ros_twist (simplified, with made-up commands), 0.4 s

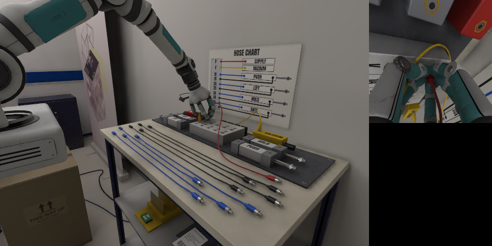R 771 82 73, 37 -22 -90, 75 -50 43, 7, tips 0 -13 142, 9 -4 145, 6 7 144, -7 9 143, -13 -3 146. Base. Camera 130 -552 324, 59 75 -30, 79 -62 -1

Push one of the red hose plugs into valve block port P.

twist: {linear: {x: 0.000, y: 0.000, z: 0.006}, angular: {x: 0.00, y: 0.00, z: 0.00}}
gripper: {position: 0.008}
thumb: {thumb_x: 0.000, thumb_y: 0.000, thumb_z: 0.000}
index: {index_x: 0.000, index_y: 0.000, index_z: 0.000}
middle: {middle_x: 0.000, middle_y: 0.000, middle_z: 0.000}
ring: {ring_x: 0.000, ring_y: 0.000, ring_z: 0.000}
little: {little_x: 0.000, little_y: 0.000, little_z: 0.000}
cmd_vel: {linear: {x: 0.000, y: 0.000}, angular: {z: 0.000}}
